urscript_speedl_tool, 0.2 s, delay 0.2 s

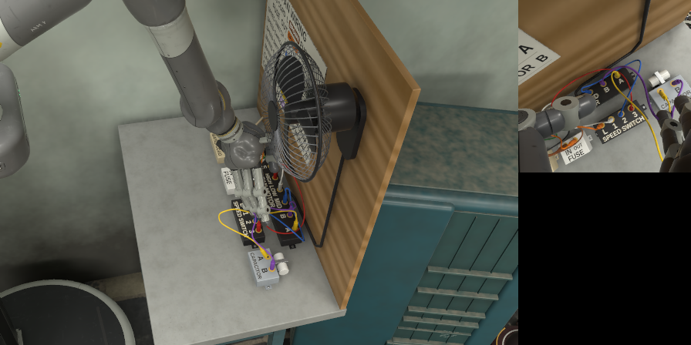R 105 1017 939, 58 81 3, -29 24 -93, 101, tips 0 -22 158, 30 125 157, 0 102 170, -30 89 178. Base. Camera 1211, 5 73 68, 100 -7 0

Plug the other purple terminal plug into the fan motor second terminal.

speedl(in_tool([0.000, 0.000, 0.000, 0.00, 0.00, 0.00]), a=5)
rq_move(75)
set_thumb([0.000, 0.000, 0.000])
set_index([0.000, 0.000, 0.000])
set_middle([0.000, 0.009, -0.004])
set_ring([0.000, -0.015, 0.002])
set_base([0.000, 0.000, 0.00])
